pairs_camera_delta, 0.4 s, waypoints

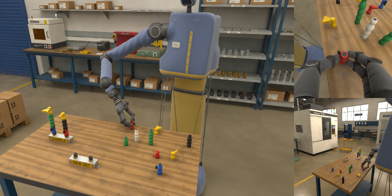R -120 191 1603, 53 85 -5, -58 32 -75, 17, tips 0 -19 175, 15 21 177, -15 19 177. Camera 867, 1 -92 -40

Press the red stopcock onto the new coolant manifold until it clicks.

position x=-37 y=-5 z=-86 rotation rx=+0.0 ry=+17.2 rz=+7.5 grip=-14 thumb thumb_x=+0 thumb_y=+28 thumb_z=-14 index index_x=+0 index_y=-26 index_z=-11 middle middle_x=+0 middle_y=-23 middle_z=-10
